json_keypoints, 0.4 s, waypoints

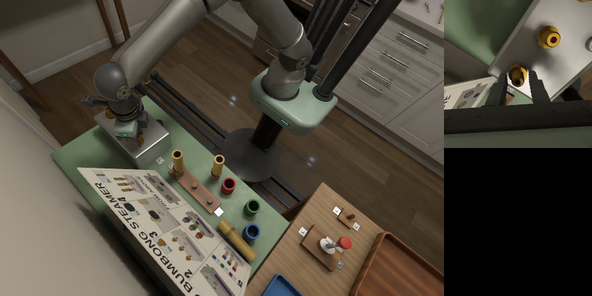R 629 -145 122, 0 0 -100, -74 -67 0, 33. Camera 759 230 713, -42 -26 -87, -68 73 11
{"arm": {"points": [629.5, -144.4, 242.3, 649.1, -127.2, 122.3, 609.8, -162.4, 122.4]}}

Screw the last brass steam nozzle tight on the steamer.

{"arm": {"points": [629.2, -144.1, 242.1, 634.3, -118.6, 122.0, 624.1, -170.4, 122.2]}}
